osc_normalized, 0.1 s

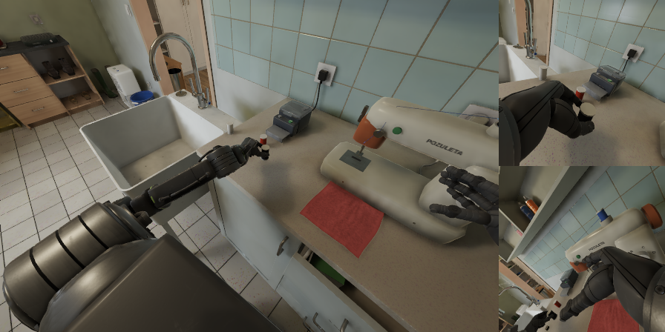R 443 -111 254, 17 97 -15, 98 -17 3, 81, tips 13 -10 103, 18 89 104, 3 90 105, -11 90 102, -24 88 86. L 528 276 70, 66 -51 -55, -61 -80 0, 14, tips 13 -20 104, 13 -57 105, 5 -37 55, -8 -34 49, -18 -34 45. Camera 117 46 500, 55 39 -74, 58 -81 0

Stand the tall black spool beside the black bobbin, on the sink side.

[0.000, 0.000, 0.000, 0.000, 0.000, 0.000, -1.00, 0.000, 0.000, 0.000, 0.000, 0.000, 0.000, 0.000, 0.000, 0.000, 0.000, 0.000, 0.000, 0.000, 0.000, 0.000, -0.021, 0.146, -0.004, 0.008, -0.011, 0.041, 1.00, 0.006, -0.006, -0.006, 0.006, 0.006, 0.000, 0.000, 0.002, -0.006, 0.000, 0.000, 0.000, 0.000, 0.000, 0.000]
